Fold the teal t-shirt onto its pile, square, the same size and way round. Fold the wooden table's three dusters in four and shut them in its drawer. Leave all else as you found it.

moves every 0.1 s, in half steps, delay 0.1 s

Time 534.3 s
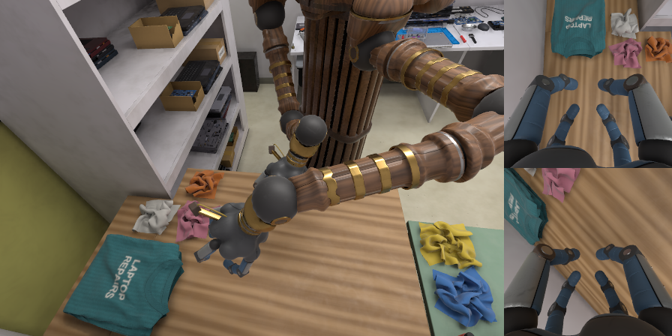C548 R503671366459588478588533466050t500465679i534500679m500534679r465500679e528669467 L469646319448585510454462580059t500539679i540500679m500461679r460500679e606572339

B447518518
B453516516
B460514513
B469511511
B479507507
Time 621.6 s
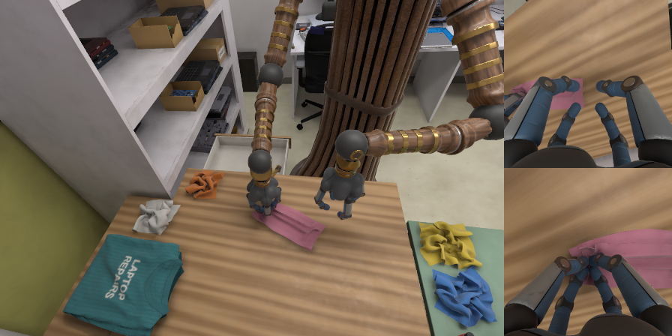C548 R490721394500600500517500401006t500489680i514500680m500514679r487500678e505631496 L553689373500600500599500512050t500535679i535500679m500466679r465500679e655624393

R504470501r519501488
R506468499
R506468499
R504468499
R504468501
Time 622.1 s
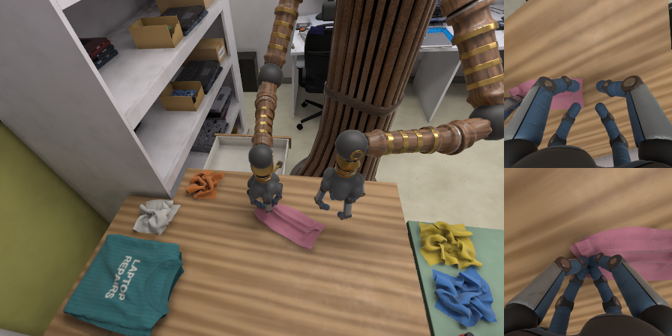C548 R491713393500600499517500401005t500490680i514500680m501514679r490499677e505632497 L553689373500600500599500512050t500535679i535500679m500466679r465500679e655624393

R504472501
R504478501
R502486500
hold
hold
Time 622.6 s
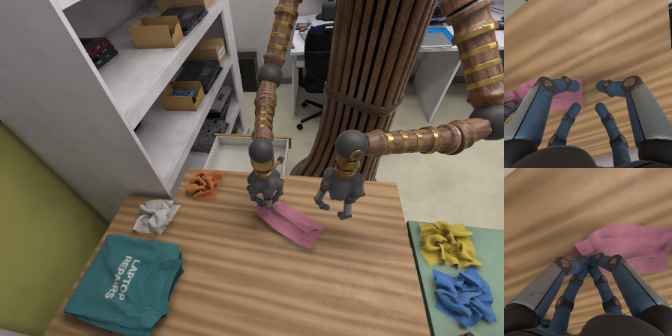C548 R492707393500600500517500401005t500490680i514500680m501514679r490499677e504631497 L553689373500600500599500512050t500535679i535500679m500466679r465500679e655624393

hold
hold
R504488501
R508478499
R511474498
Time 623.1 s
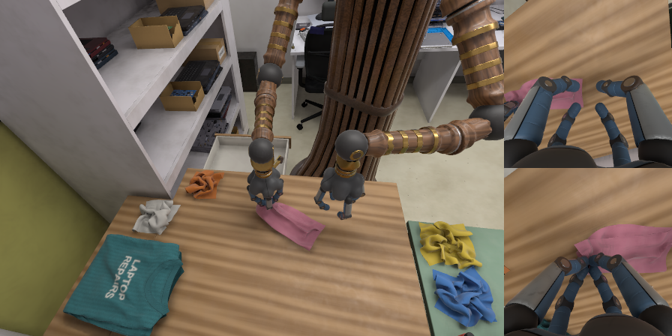C548 R492706392500600500517500401005t500490680i514500680m501514679r490499677e504631497 L553689373500600500599500512050t500535679i535500679m500466679r465500679e655624393

R511472496
R511470494
R511470496
R509472495
R507476497
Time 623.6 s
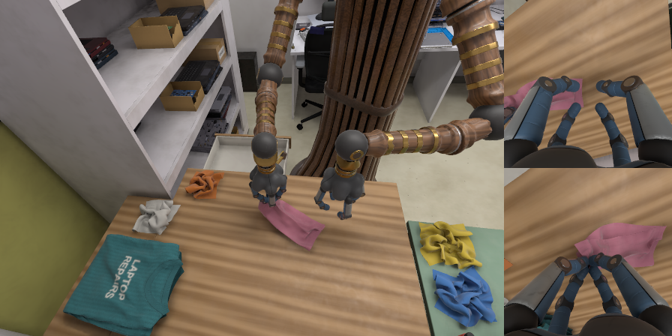C548 R496699390500600500517500401005t500490680i514500680m501514679r490499677e504630495 L553689373500600500599500512050t500535679i535500679m500466679r465500679e655624393

R504486501
hold
hold
hold
hold
